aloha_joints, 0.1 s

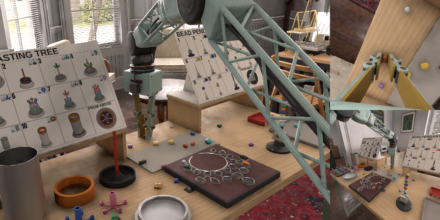R joints 16 56 60 0 64 56, 998 -273 26, 0 0 -100, -95 -30 0, 20. Torso joints 33. Base. Camera 7 457 559, 72 -60 -34, -65 -76 -2
[0.276, 0.974, 1.049, 0.002, 1.119, 0.985, 0.11, 0.033, 0.000, 0.000, 0.000]

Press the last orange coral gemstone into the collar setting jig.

[0.276, 0.973, 1.050, 0.002, 1.119, 0.985, 0.04, 0.033, 0.000, 0.000, 0.000]
